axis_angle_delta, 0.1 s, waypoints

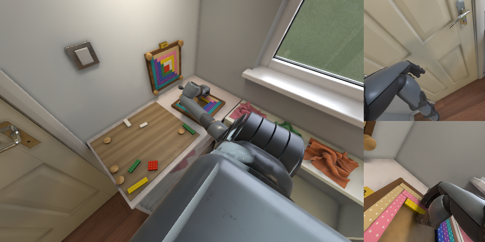R 442 -685 34, -1 -27 -96, -2 -96 27, 26, tips 17 25 124, 25 68 124, 6 68 125, -13 40 66. L 495 472 236, 0 0 -100, -100 0 0, 96, tips 17 13 122, 29 -106 123, 6 -107 125, -18 -107 121. Base. Head -50 51. Camera 99 -58 640, 40 -49 -78, -77 -64 0

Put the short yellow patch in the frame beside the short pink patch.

right position: -0.1 0.4 1.4; gripper: 2.6; thumb: 0.0 0.0 0.0; index: 0.0 0.0 0.0; middle: 0.0 -0.1 0.0; ring: 0.0 0.0 -0.1
left position: 0.1 0.0 0.0
base: 0.0 0.0 0.0
head: 0.1 0.0
